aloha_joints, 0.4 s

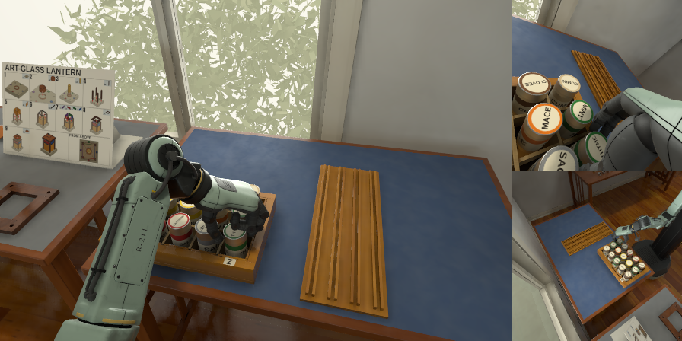R joints -14 14 106 -30 -97 44, 617 35 96, -3 -2 -100, 75 -66 -1, 50, tips 19 19 149, 31 88 150, 8 89 151, -14 51 68. Torso joints 660. Base. Camera 217 -219 622, 71 35 -61, 43 -90 -3
[-0.237, 0.248, 1.849, -0.529, -1.695, 0.773, 0.44, 0.019, 0.019, 0.149, 0.031, 0.088, 0.150, 0.008, 0.089, 0.151, -0.014, 0.051, 0.068, 0.660, 0.000, 0.000, 0.000]

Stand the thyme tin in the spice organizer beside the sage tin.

[-0.237, 0.261, 1.872, -0.531, -1.727, 0.755, 0.46, 0.019, 0.020, 0.149, 0.031, 0.092, 0.150, 0.008, 0.093, 0.150, -0.014, 0.048, 0.078, 0.660, 0.000, 0.000, 0.000]
